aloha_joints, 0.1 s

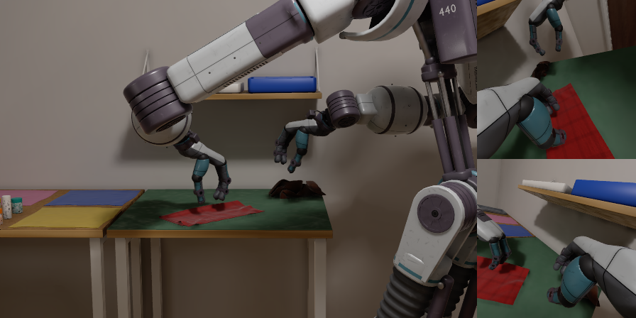R joints 33 53 -57 132 -10 -75 92, 542 -157 900, 36 15 -92, 91 -28 31, 44, tips 21 26 153, 30 90 155, 6 90 154. L joints 66 38 -73 88 93 -57 -57, 641 60 818, 0 -2 -100, 5 100 -1, 48, tips 21 -24 153, 30 -92 155, 6 -92 154. Torso joints 541. Base. Camera -784 1398 1202, 69 -71 -14, -72 -70 -1
[1.149, 0.659, -1.280, 1.528, 1.618, -0.995, -0.995, 0.40, 0.021, -0.024, 0.153, 0.030, -0.092, 0.155, 0.006, -0.092, 0.154, 0.570, 0.917, -0.996, 2.312, -0.181, -1.306, 1.610, 0.37, 0.021, 0.026, 0.153, 0.030, 0.090, 0.155, 0.006, 0.090, 0.154, 0.541, 0.000, 0.000, 0.000]

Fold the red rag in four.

[1.146, 0.634, -1.280, 1.486, 1.643, -1.025, -1.078, 0.40, 0.022, -0.024, 0.153, 0.030, -0.091, 0.155, 0.006, -0.092, 0.154, 0.569, 0.918, -0.996, 2.313, -0.182, -1.305, 1.610, 0.37, 0.021, 0.026, 0.153, 0.030, 0.090, 0.155, 0.006, 0.090, 0.154, 0.541, 0.000, 0.000, 0.000]
